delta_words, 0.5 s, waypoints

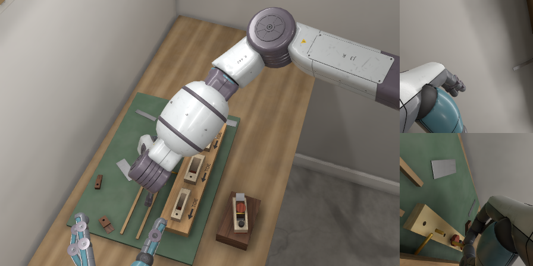R -74 1049 699, 60 60 53, -73 14 67, 0, tips 24 47 133, 28 66 136, 9 56 79. L -137 702 298, 5 -17 98, 100 -1 -5, 119, tips 22 14 152, 30 -130 154, 6 -130 154. Base. Camera 1130, 1 81 58, 100 -1 0

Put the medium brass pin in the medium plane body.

R right 1 down 1 near 10 tipnear 28 ccw 20 tipright 6t502514492i503486491m500499501 L right 0 B500500500
